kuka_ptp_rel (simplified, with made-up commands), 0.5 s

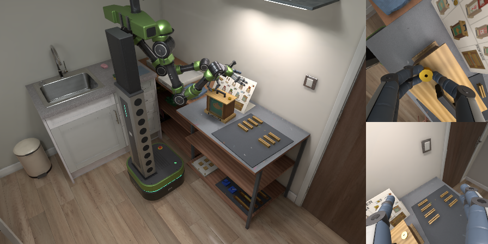R joints 56 10 133 57 -94 77, 472 -559 451, 71 -50 -50, -57 -82 0, 126, tips 0 -75 146, 12 74 147, -12 74 147. L joints -51 31 76 -11 -68 -164, 493 -262 212, 0 0 -100, 81 -59 0, 16, tips 0 17 145, 12 -15 146, -12 -16 146. Torso joints 734. Base. Camera -762 -1574 1331, 45 63 -63, 79 -61 -4

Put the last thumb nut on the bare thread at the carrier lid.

R: PTP_REL {A1 -0.07, A2 0.02, A3 -0.06, A4 -0.07, A5 0.04, A6 -0.01}
L: PTP_REL {A1 -0.16, A2 0.16, A3 -0.43, A4 -1.52, A5 -0.29, A6 2.37}
L: GRIP(1.0)
L: SET_thumb({thumb_x 0.0, thumb_y 13.1, thumb_z 5.2})
L: SET_index({index_x 0.0, index_y -10.7, index_z 4.8})
L: SET_middle({middle_x 0.0, middle_y -8.2, middle_z 3.7})
